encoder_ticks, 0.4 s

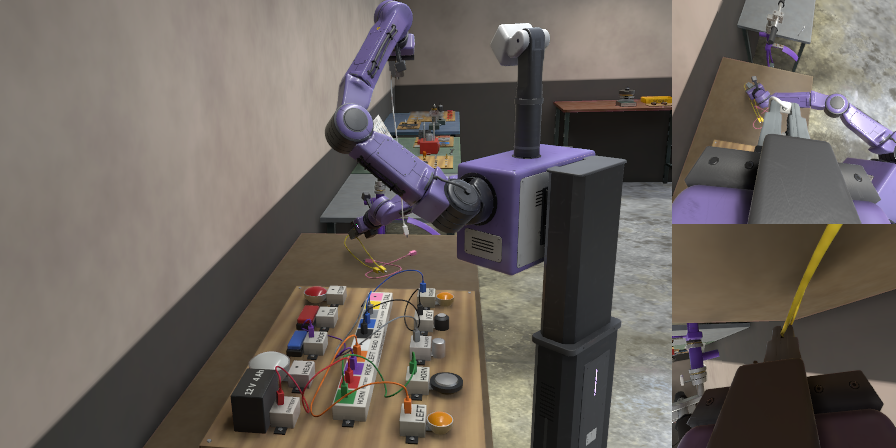R joints 78 5 76 48 -134 -52 -85, 771 -49 65, 82 -4 -57, 5 100 0, 2. L joints 135 38 108 89 -33 -101 51, 429 59 636, 51 -57 -64, -74 -67 0, 12. Torso joints 743. Base. Camera -845 1318 749, 75 -60 -29, -63 -77 -4
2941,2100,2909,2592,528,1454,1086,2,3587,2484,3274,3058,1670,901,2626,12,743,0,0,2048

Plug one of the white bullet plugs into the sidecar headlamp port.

2906,2085,2871,2539,489,1514,1109,0,3587,2484,3274,3059,1670,901,2626,0,743,0,0,2048
